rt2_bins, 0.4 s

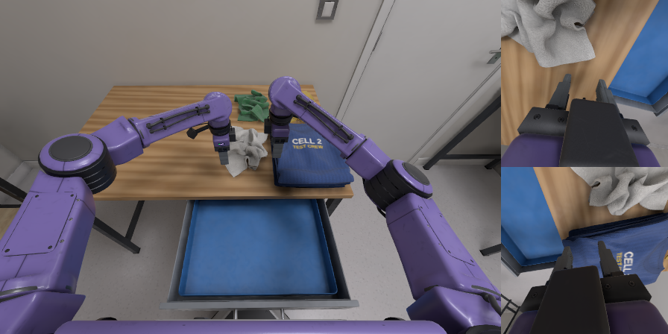R 604 -88 981, 0 0 -100, 100 0 0, 50. L 612 95 936, 1 0 -100, -99 -13 -1, 50. Base. Head 0 52. Camera 126 0 1487, 62 0 -79, 0 -100 0

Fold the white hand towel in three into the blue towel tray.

0 128 128 128 128 128 128 119 137 108 97 130 123 175 120 128 128 128 128 128
